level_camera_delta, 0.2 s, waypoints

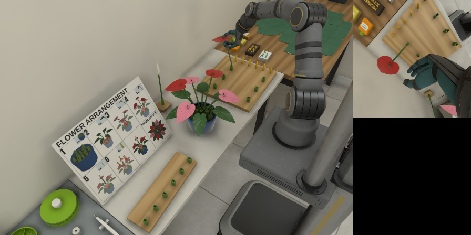R 178 753 1173, -75 41 52, 30 91 -29, 17, tips 12 24 104, 18 54 106, 3 54 105. Base. Camera 980, -5 74 67, 100 7 0

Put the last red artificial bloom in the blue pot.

R498522524499501499499t500501499m500500500
